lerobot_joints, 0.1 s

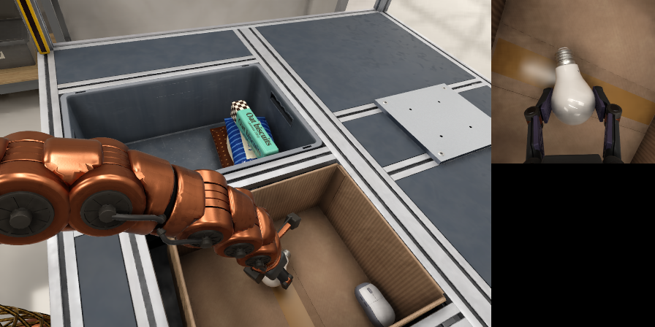R joints 24 17 -14 17 25 12 139, 736 -89 92, 33 -3 -94, 41 -89 17, 58. Torso joints 505. Camera 505 -291 778, 33 57 -75, 91 -40 9
{"j1.pos": 23.6, "j2.pos": 17.4, "j3.pos": -14.1, "j4.pos": 17.5, "j5.pos": 24.6, "j6.pos": 12.3, "j7.pos": 138.5, "grip.pos": 60, "t1.pos": 504.7}

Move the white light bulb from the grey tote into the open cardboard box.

{"j1.pos": 23.4, "j2.pos": 17.6, "j3.pos": -14.1, "j4.pos": 17.6, "j5.pos": 24.6, "j6.pos": 11.9, "j7.pos": 138.4, "grip.pos": 57, "t1.pos": 504.7}
